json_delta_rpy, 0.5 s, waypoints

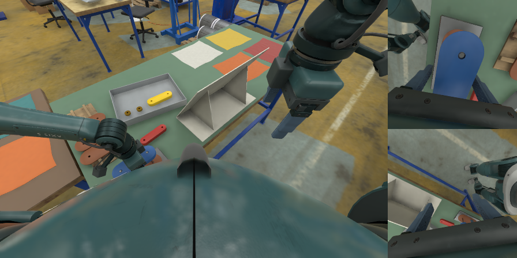R 306 -168 1185, 1 0 -100, -100 9 -1, 88. L 301 199 911, 1 0 -100, 74 67 1, 86. Base. Head 0 55. Camera 101 0 1421, 57 0 -82, 0 -100 0

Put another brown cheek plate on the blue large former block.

{"right": {"position": {"x": 0.1, "y": 0.0, "z": -0.3}}, "left": {"position": {"x": -2.0, "y": 0.5, "z": 105.5}}, "base": {"forward": -0.1, "left": 0.1, "turn_left": 0.0}, "head": {"pan": 0.0, "tilt": -0.1}}
